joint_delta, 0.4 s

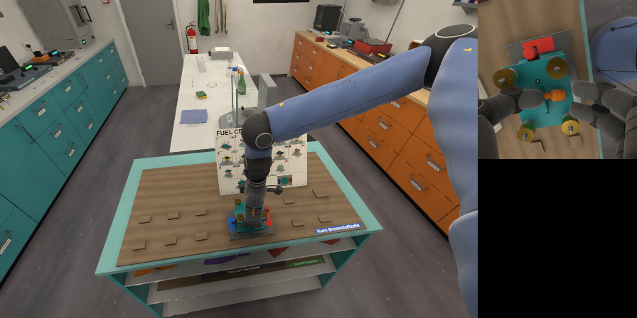R joints 102 29 -115 130 -70 -5 19, 547 -87 119, 2 0 -100, -98 19 -2, 32, tips 0 -28 159, 15 27 160, -15 27 160. Torso joints 777. Base. Head -4 42. Camera 141 -10 760, 74 -4 -67, -6 -100 0

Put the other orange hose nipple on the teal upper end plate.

R502500502505498502505499t500500500i500500501m500500500 B500500500 E499500
